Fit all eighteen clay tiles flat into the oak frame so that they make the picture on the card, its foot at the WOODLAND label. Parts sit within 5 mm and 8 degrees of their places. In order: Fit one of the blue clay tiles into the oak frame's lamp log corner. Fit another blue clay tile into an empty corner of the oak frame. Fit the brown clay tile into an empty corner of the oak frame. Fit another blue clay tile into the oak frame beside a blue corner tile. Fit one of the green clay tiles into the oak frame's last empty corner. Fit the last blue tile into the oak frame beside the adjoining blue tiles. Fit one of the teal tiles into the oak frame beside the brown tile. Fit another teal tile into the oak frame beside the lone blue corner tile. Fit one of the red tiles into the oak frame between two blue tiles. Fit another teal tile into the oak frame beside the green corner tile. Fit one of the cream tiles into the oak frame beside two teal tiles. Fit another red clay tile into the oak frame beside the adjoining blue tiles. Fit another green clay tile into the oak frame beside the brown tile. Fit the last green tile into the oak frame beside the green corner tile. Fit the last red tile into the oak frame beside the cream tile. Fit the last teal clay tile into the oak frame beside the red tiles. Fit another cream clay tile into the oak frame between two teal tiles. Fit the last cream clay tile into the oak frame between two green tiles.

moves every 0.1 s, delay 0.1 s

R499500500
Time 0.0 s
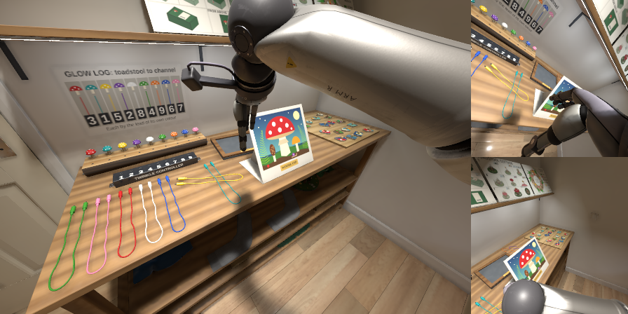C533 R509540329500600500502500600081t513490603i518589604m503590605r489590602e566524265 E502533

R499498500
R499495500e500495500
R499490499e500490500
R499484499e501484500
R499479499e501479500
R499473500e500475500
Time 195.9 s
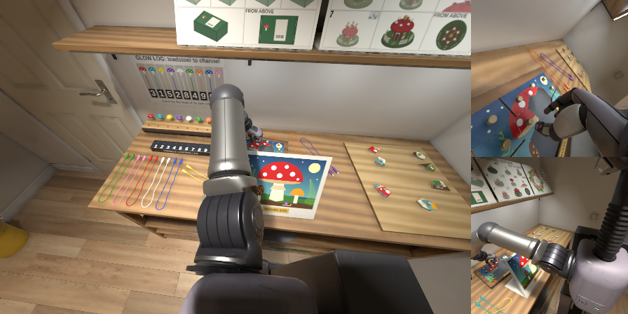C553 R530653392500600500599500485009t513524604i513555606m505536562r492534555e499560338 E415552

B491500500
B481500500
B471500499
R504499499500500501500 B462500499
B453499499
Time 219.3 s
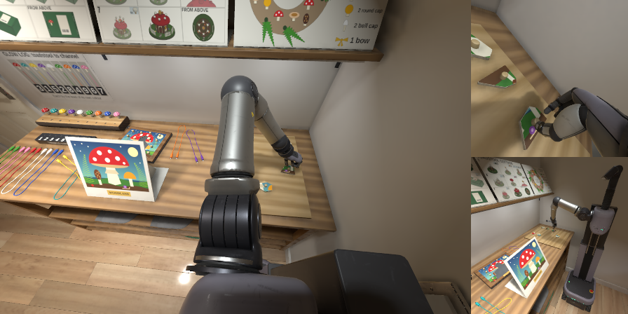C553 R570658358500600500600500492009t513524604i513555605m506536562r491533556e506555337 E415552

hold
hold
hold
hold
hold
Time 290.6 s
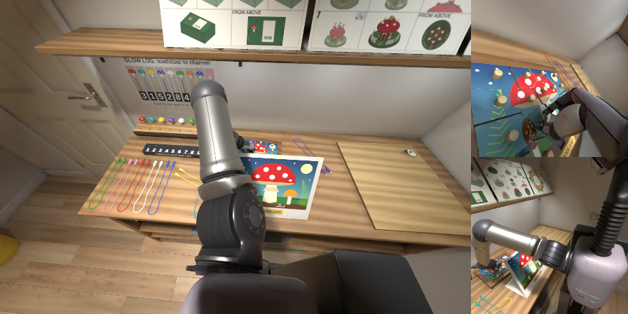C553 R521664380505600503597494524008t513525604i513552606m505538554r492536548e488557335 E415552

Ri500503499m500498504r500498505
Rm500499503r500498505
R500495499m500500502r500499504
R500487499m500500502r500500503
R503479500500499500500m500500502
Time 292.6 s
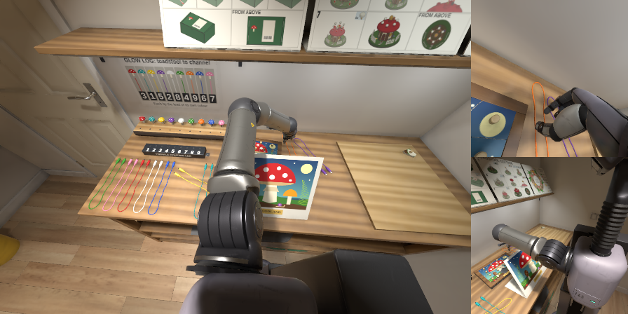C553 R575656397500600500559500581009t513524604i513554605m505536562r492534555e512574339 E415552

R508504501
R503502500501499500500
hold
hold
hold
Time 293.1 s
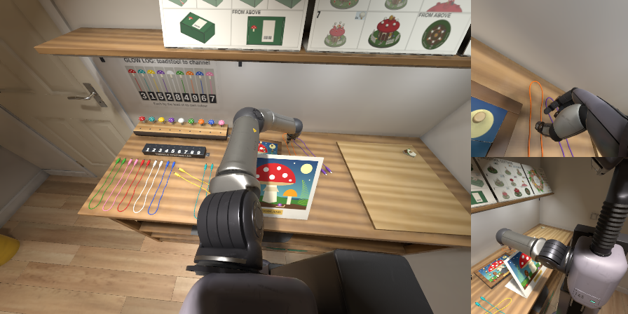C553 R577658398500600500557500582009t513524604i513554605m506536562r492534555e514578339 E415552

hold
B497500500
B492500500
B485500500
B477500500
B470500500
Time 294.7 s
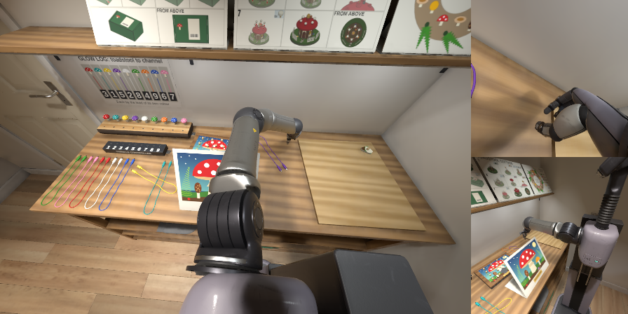C553 R578658398500600500557500582009t513524604i513554605m506536562r492534555e514578338 E415552

B423501500
B422501499
B422500499
B424500499
B425500500
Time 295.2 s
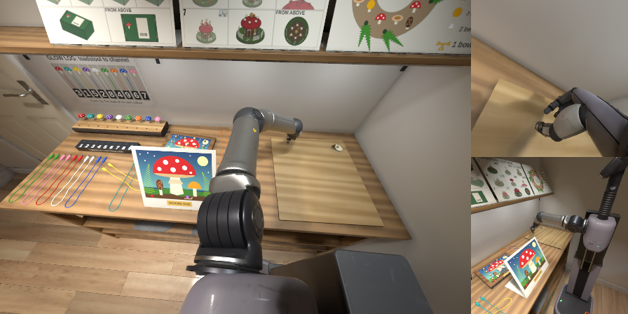C553 R577658398500600500557500582009t513524604i513554605m505536562r492534555e513578339 E415552

R498499499 B427500500
B430500500
B434500499
B438500499
B443500499
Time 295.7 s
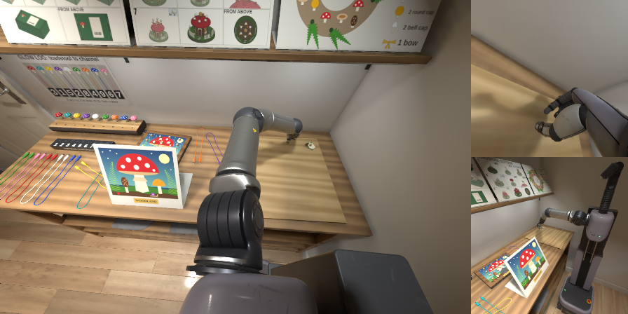C553 R577658398500600500557500582009t513524604i513554605m506536562r492534555e513578339 E415552

B448500500
B454500500
B460500500
B466500499
B473500500
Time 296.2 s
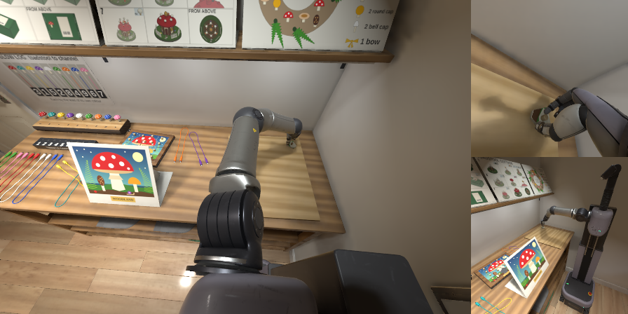C553 R577658398500600500557500582009t513524604i513554605m505536562r492534555e513578339 E415552

B480500500
B488500500
hold
hold
hold
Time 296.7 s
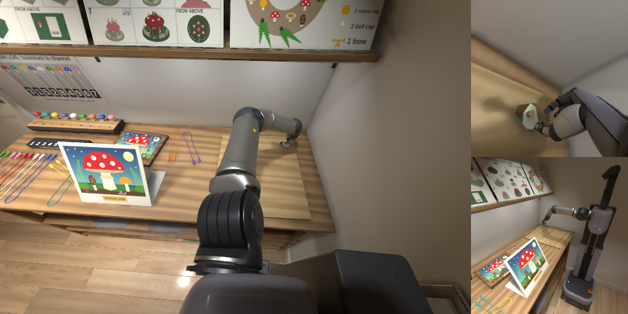C553 R577658398500600500557500582009t513524604i513554605m506536562r492534555e513577339 E415552

R494502504
R492505509
R491508509
R494508505
R497509501
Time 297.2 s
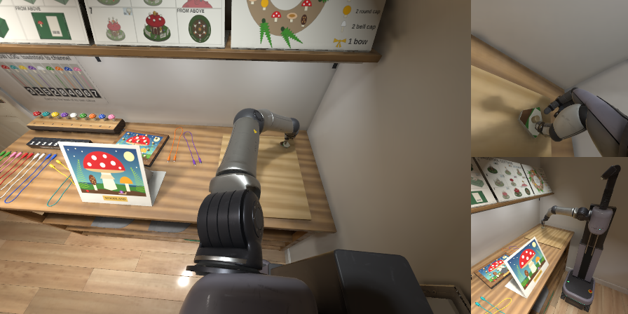C553 R575660401500600500557500582009t513524604i513554605m505536562r492534555e514579338 E415552

R499510499t500503500i500497500
R499509499t500504500i500496500
R499509498t500504500i500496500
Rt500504500i500495500
R499502499t500504500i501495500
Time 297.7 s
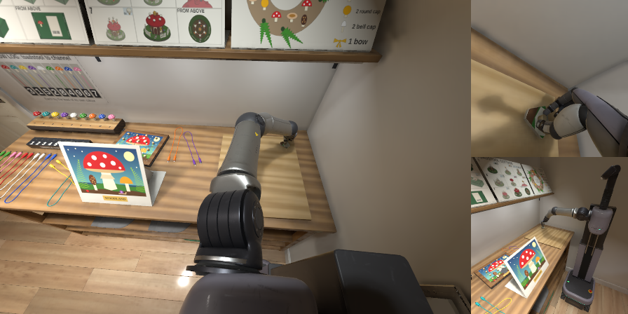C553 R575664401500600500557500582003t513528604i513551606m505536562r492534555e515582338 E415552

Rt499500500i500499500
Rt500504498i501495498m500500499r500500499
Rt501507497i501493497m500500497r500500497
R499498498t501508498i501492498
R499491498i501493498m500500497
R498482498m500500497r500500498
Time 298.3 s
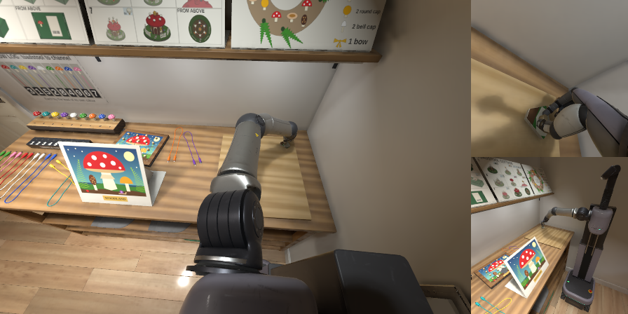C553 R575664401500600500557500582001t513529604i513549605m506536560r492534553e515582338 E415552

R495474498500497500500r500500498
R489471495500493500500m500500497r500500498
R479475490500486500500
R469481486500479500500m500500498r500501498e482473502
R459489481500471500500
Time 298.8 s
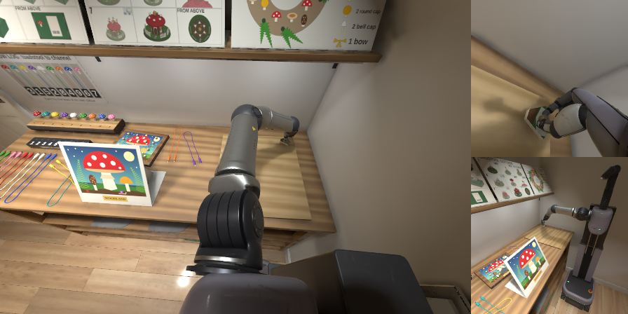C553 R571655399500600500549500587001t513529604i513549605m506537556r492534550e510571339 E415552

R453494479500466500500
R449498477500464500500m500501499r500501499
R448499477500463500500
R447499476500463500500
R447499476500462500500
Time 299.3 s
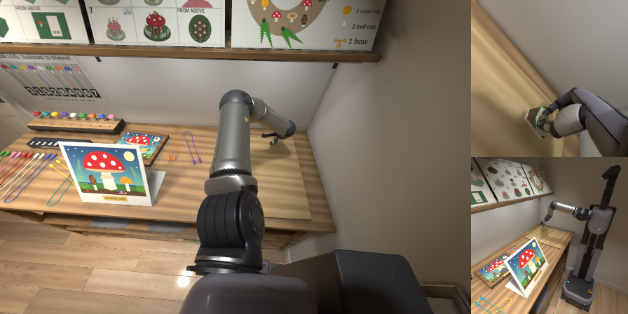C553 R552653391500600500504500600002t513529604i513549605m506537555r492535548e503562338 E415552

R447500476499462500500
R448500476499462500500
R448500476499462500500
R448500476499463501500
R449501477500463501500
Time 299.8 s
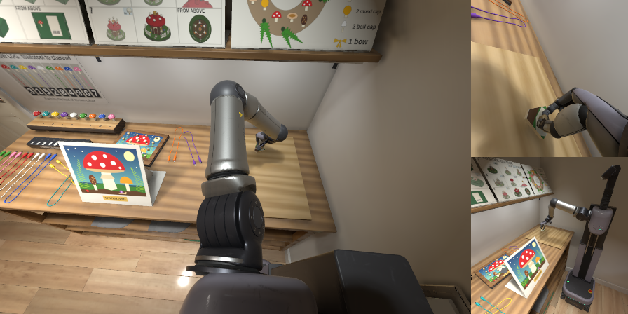C553 R531653381501600500452500588002t513529604i513549605m506538554r492536548e498556337 E415552

R451502478500465501500
R458505480500469500500
R466506484499476500500
R478506489499484500500
R488505494
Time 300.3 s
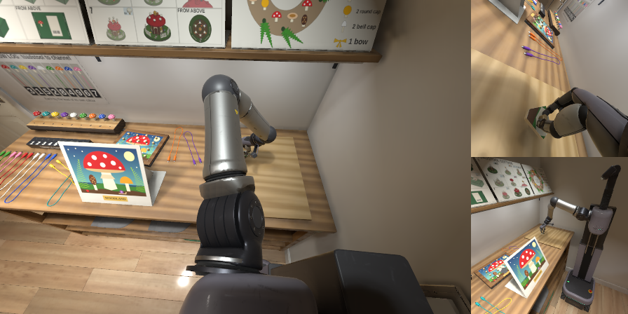C553 R513655373500600500419500558002t513529604i513549605m506538554r492536548e495554336 E415552

R495503497
hold
R499500499
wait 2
B501500500
R500499499500499500500 B506500500
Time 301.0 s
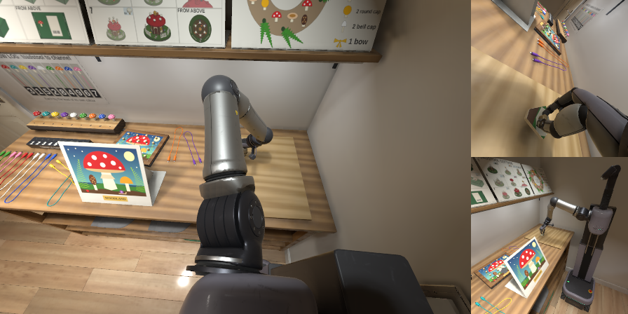C553 R511656372500600500416500555002t513529604i513549605m506538554r492536548e495554336 E415552

B514500500
B522500500
B530500501
B537500501
B544500501
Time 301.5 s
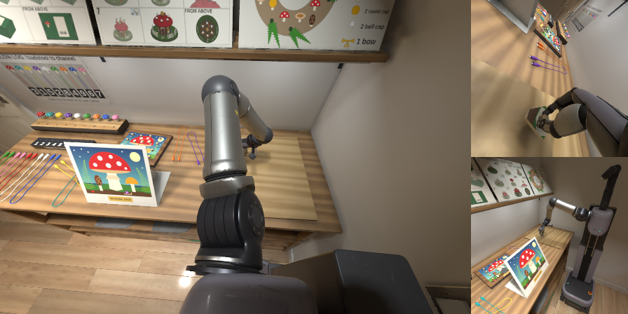C553 R511656372500600500416500554002t513529604i513549605m506538554r492536548e492554336 E415552

B550500501
B557500501
B562500501
B566500502
B569500502
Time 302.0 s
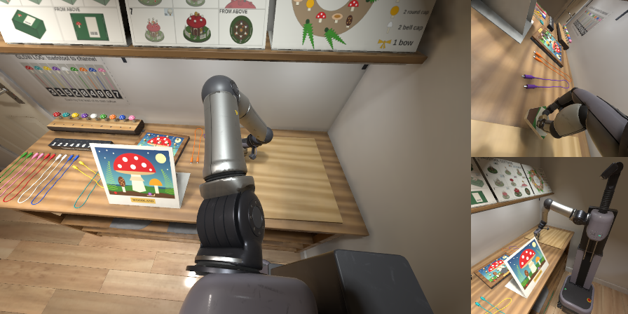C553 R511656372500600500416500554002t513529604i513549605m506538554r492536548e491554336 E415552

B572499502
B575499502
B576500502
B577500501
B576500501
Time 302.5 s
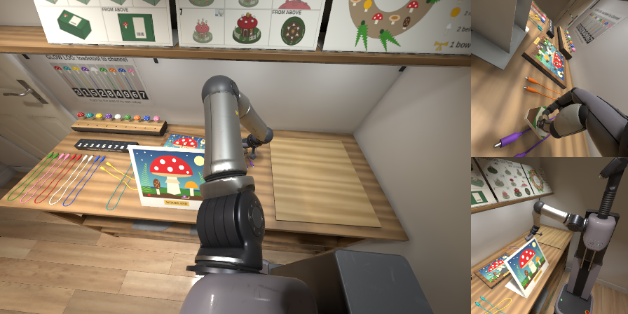C553 R511656372500600500416500554002t513529604i513549605m506538554r492536548e491554336 E415552

R499499499 B576500502
B573500502
B571500502
B567500501
B563500501
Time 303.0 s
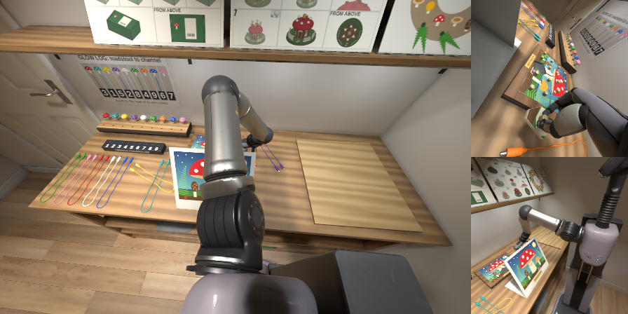C553 R511656372500600500416500554002t513529604i513549605m506538554r492536548e492554336 E415552

Rt502507498i501494498 B558499501
B552500502
B546500501
B540500501
B533500501
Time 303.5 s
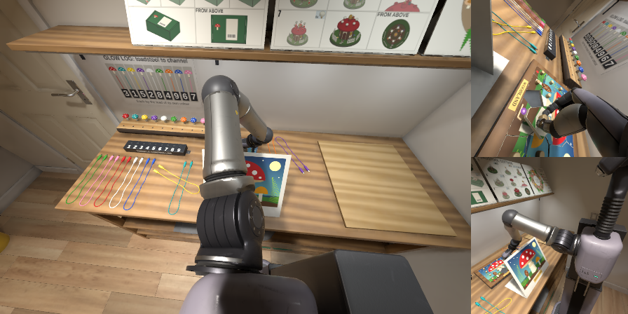C553 R511656372500600500416500554002t514529604i513549605m506538554r492536548e494554336 E415552

B525500501
B517500500
B509500500
hold
hold
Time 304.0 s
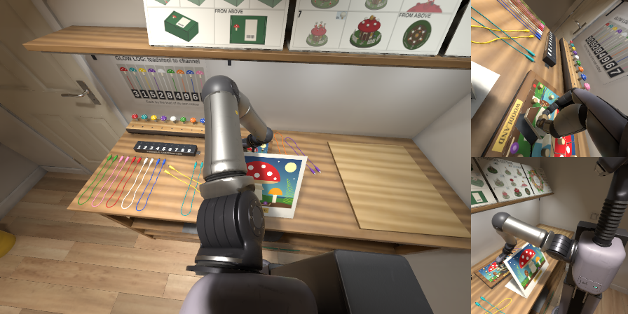C553 R511656372500600500416500554002t514529604i513549605m506538554r492536548e496554336 E415552

hold
hold
hold
R501503499500497500500
R503507498501495500500
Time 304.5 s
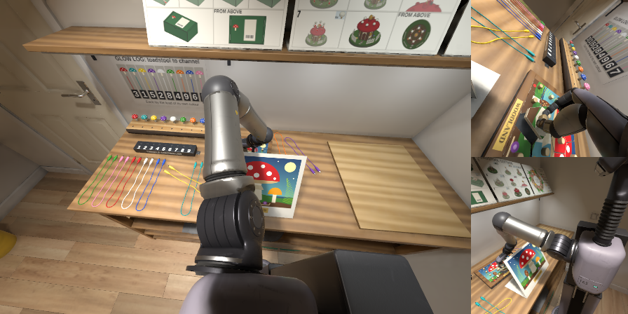C553 R511656372500600500416500554002t514529604i513549605m506538554r492536548e496555336 E415552

R503511498501495500500
R501511499
R500509499
R500506500
R500505499
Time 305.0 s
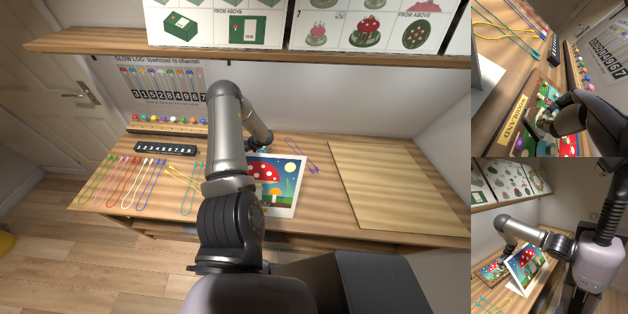C553 R512661372500600501413500550002t514529604i513549605m506538554r492536548e498558337 E415552

R499506499
R499505499
Rt500507498
hold
hold
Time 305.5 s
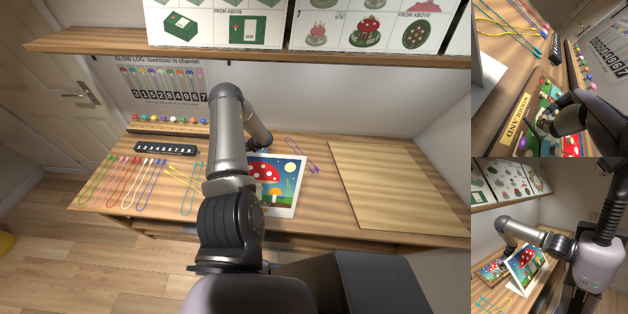C553 R512663372500600501413500550002t514529604i513549605m506538554r492536548e498559337 E415552

R500501498
R500502498t500505498i501495498
R500503498t500502500i500498500
R499503499t500499500i500501500
Rt500498500i500502500
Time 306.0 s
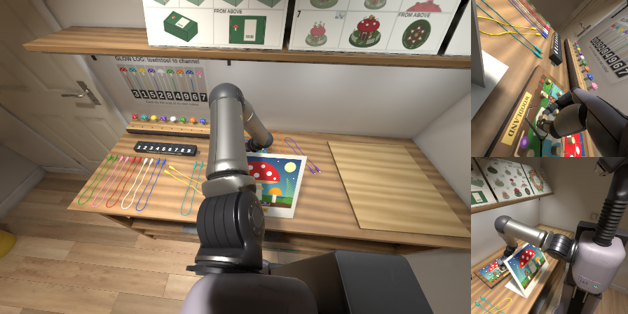C553 R512664372500600501413500550003t513528605i513550606m506538554r492536548e499560338 E415552

Rt500497500i499503500
Rt500496500i499504500
Rt500497500
Rt500499500
Ri500501500
